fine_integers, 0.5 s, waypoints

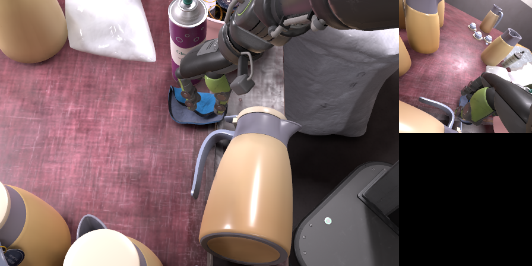R 316 -401 167, 8 31 -95, 36 -90 -26, 28, tips 16 27 114, 25 70 114, 6 73 114, -12 46 63, -26 44 58. Camera 576 -144 845, -29 -30 -91, -74 67 2
31636,-40075,16681,-27962,-5045,-1876,2821,1638,2718,11360,2534,7016,11372,649,7304,11410,-1207,4649,6326,-2601,4375,5821

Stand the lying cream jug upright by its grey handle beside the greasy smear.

30642,-39980,5261,-27952,-1906,-2154,2830,1633,2717,11284,2566,7324,11389,646,7326,11416,-1207,4664,6329,-2601,4375,5832
